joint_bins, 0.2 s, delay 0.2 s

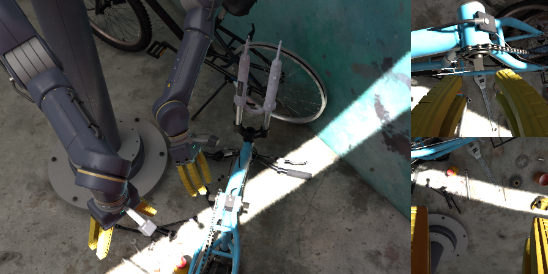R joints 42 -7 10 56 28 -119 28, 702 -202 738, 0 0 -100, 15 -99 0, 110. L joints 38 13 -86 62 13 -54 -35, 636 63 562, 64 -4 -76, 51 -72 47, 39. Camera 1131 -299 1597, -49 37 -79, 60 80 0

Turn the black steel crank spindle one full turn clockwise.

128 128 128 128 128 128 128 255 128 119 128 106 118 144 131 58
